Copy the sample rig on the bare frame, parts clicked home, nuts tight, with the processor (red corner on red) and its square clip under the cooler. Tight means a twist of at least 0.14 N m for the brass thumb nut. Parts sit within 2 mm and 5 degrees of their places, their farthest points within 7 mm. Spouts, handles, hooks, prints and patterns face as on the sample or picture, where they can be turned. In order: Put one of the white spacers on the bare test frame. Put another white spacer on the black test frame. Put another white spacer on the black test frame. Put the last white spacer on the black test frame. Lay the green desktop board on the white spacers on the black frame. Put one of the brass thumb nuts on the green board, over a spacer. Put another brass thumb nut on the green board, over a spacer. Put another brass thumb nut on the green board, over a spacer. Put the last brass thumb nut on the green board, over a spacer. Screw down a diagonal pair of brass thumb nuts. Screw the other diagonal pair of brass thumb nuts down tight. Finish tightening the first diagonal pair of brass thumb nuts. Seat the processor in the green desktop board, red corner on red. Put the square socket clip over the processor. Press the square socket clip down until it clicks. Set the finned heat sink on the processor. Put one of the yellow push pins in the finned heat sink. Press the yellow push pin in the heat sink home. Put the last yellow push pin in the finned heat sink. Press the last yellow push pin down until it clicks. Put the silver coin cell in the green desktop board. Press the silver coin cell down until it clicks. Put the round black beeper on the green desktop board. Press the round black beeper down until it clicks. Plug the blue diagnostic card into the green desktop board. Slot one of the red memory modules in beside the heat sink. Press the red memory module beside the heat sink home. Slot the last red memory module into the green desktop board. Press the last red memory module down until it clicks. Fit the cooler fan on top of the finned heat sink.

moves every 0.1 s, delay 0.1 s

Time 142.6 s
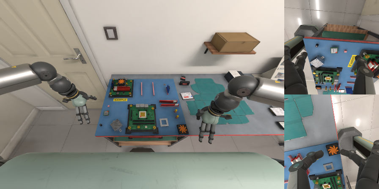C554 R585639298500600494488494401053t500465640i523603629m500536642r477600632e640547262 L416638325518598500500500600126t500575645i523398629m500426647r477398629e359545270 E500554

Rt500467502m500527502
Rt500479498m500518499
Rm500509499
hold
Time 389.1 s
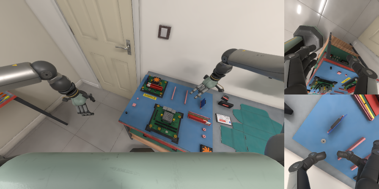C554 R621649363497600498408496460025t500478629i523603629m500520631r477602629e620546297 L415638327517598501500500600082t500551645i523451646m500451646r477451646e360542271 E500554

R507528502
R501522499500500499500
R499513498
R499505498
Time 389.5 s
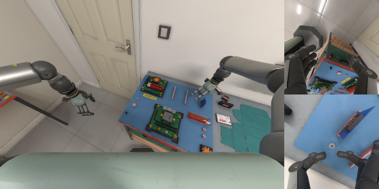C554 R626660365497600498407496465025t500478629i523603629m500520631r477602629e616554300 L415638327517598501500500600082t500551645i523451646m500451646r477451646e360542271 E500554

R500501499
hold
hold
hold
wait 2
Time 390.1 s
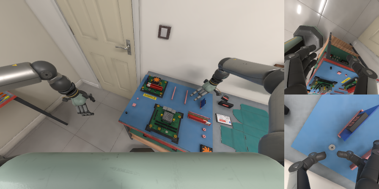C554 R626661365497600498407497464025t500478629i523603629m500520631r477602629e615555301 L415638327517598501499500600082t500551645i523451646m500451646r477451646e360542271 E500554

R499498498
R498498498
hold
hold
hold
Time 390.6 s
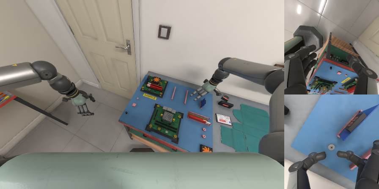C554 R626661365497600498407497464025t500478629i523603629m500520631r477602629e616554301 L415638327517598501500500600082t500551645i523451646m500451646r477451646e360542271 E500554

R499504498
R497510498500500501500
R497515498
R499516498
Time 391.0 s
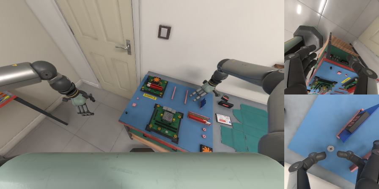C554 R625664365496600498407496464025t500478629i523603629m500520631r477602629e615556301 L415638327517598501500500600082t500551645i523451646m500451646r477451646e360542271 E500554

R499513499
R499510499
hold
R500501498
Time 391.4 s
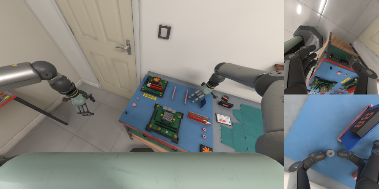C554 R625669365497600498407496464025t500478628i523603629m500520631r477602629e613560302 L415638327517598501500500600082t500551645i523451646m500451646r477451646e360542271 E500554

R500501498500500501500
Rt500499502
hold
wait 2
Rt500499502
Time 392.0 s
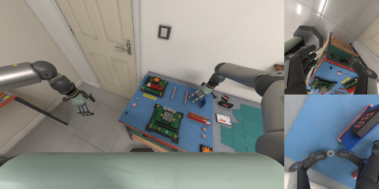C554 R625669365496600498407496464025t500478628i523603629m500520631r477602629e613560302 L415638327518598501500500600082t500551645i523451646m500451646r477451646e360542271 E500554

Lt500501501i500497500m500498501r500497501
Lt500508502i500488500m500492501r500488500
Lt500516502i500466495m500484501r500466495
Lt500520501i500458489m500479500r500459489
Rt500498503 Lt500518499i500465487m500482499r500463486
Li500481489r500476486
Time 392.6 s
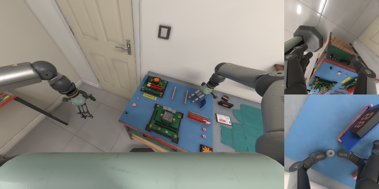C554 R625669365496600498407496464025t500478628i523603629m500520631r477602629e613560302 L415638327517598501500500600110t500564647i523422644m500436648r477422644e360542272 E500554

Li500489492r500487491
Lt500503499i500492494
Li500495496
Li500497498
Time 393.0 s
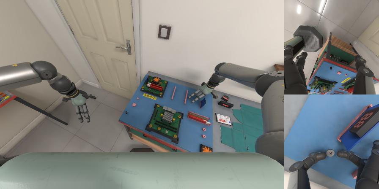C554 R625669365496600498407496464025t500478629i523603629m500520631r477602629e613560302 L415638327518598501500500600126t500575645i523400631m500426647r477399630e360542272 E500554

hold
Rt500502501m500497500 Lt500497500m500503500
Rt500504500m500495500 Lt500493500m500507500
Rm500495500 Lt500491500m500509500
Rt500504500m500495500 Lt500489500m500510500
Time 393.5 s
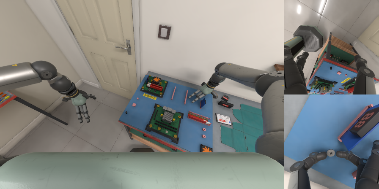C554 R626669365496600498407496464020t500479629i523603629m500517631r477602629e613560302 L415638327517598501500500600123t500571645i523397629m500431647r477398629e360542272 E500554

Rm500495500 Lt500490500m500510500
Rt500503500m500495500 Lt500492500m500511500
Rt500499500m500499499 Lt500494500m500511500
Rt500501499i500498502m500497498r500499501 Lt500494500m500511500
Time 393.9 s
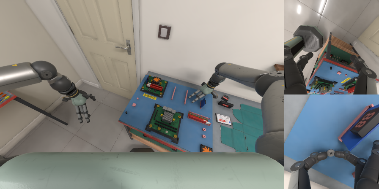C554 R626669365496600498407496464015t500481629i523603629m500514631r477602629e613560302 L415638327517598501500500600099t500560646i523397629m500443647r477398629e360542271 E500554

Ri500494505m500496497r500497503 Lt500494499m500511499
Rt500503499m500496498r500496504 Lt500493499m500511495
Ri500494505r500494505 Lt500492499m500511491
Ri500494505r500494505 Lt500492500m500511488
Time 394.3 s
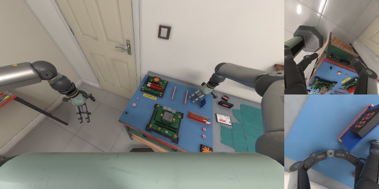C554 R625669365496600498407496464015t500480628i523598633m500513630r477600632e613560302 L415638327517598501500500600079t500554645i523397629m500457644r477398629e360542271 E500554

Ri500494505r500494505 Lt500491498m500510488
Rr500493505 Lt500491495m500510492
Ri500499501r500494504 Lt500491491m500510496
Lt500491488m500510498
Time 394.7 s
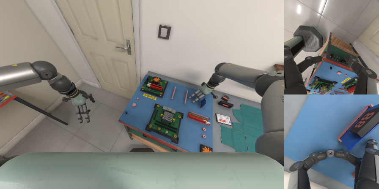C554 R625669365496600498407495464015t500480628i523594637m500513630r477593637e613560302 L415638327517598501500500600056t500544643i523397629m500470631r477398629e360542271 E500554

Lt500490488m500506500
Rr500495503 Lt500490492m500504500
Lt500492496m500502500
Lt500493499
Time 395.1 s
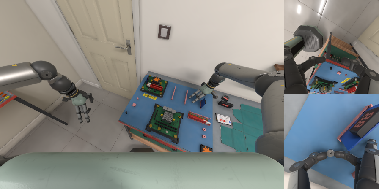C554 R625669365496600498407495464015t500480628i523594637m500513630r477592637e613560302 L415638327518598501499500600036t500531629i523397629m500478631r477398629e360542271 E500554

Rr500494504 Lt500494500
Lt500496500
R500499498 L503500499t500496499i500501501m500504498r500502502
R500494498 L508501500500500501500t500501500i500501500m500501500r500499500
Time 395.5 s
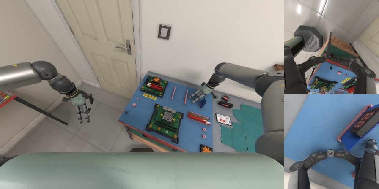C554 R625669365495600498407495464015t500480628i523594637m500513630r477592638e613560302 L415638327517598501499500600029t500525629i523397629m500479631r477398629e360542271 E500554

R501487498 L517502500500499502500t500498500i500500499
R501481499 L530504500500498503500t500499500i500501501m500502500r500501500
R500478499 L542507501499498504500t500498500i500499499m500499500r500500499
R500477499 L553510502499497505500t500498500i500499500r500498498e535494553
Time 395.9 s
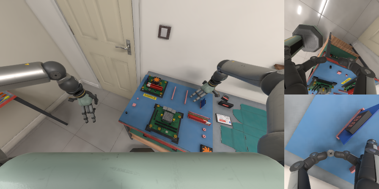C554 R625664365496600498407495464015t500480629i523594637m500513630r477587641e615557301 L424639327514599500498500600026t500524629i523398629m500481630r477399631e363541278 E500554

R500477499 L560511503499496506500r500498498e546495559
R500478499 L562511502499496506500e555499558
R499478498 L561511502499497506500r500496496e560503553
R496478495 L555510502499497505500r500497498e559506543
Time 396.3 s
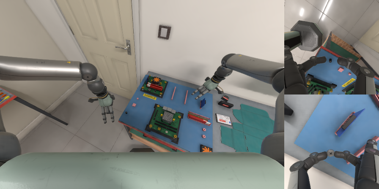C554 R625654365496600498407495464015t500480629i523594637m500513630r477587641e617551299 L450645328505600499492502600026t500523629i523397629m500480630r477401633e382539301 E500554

R490479492500501499500e506487495 L545512500499497503500e549509530
R482483486500504499500e509487490 L530516500499498502500r500496496
R470488478500507500500e513491485 L517518499r500498498
R458494470500510500500 L506515499
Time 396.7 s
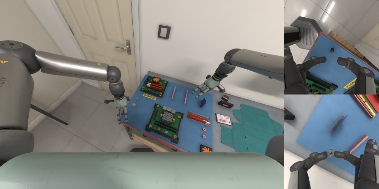C554 R619647360496600499405496468015t500480629i523594637m500513630r477587641e621545294 L467651329500600497489503599026t500523629i523397629m500480630r477398630e403542316 E500554

R450498464499511500500 L500509499
R447499462500512501500
R446499462500513501500
R447499461499513500500e501501498
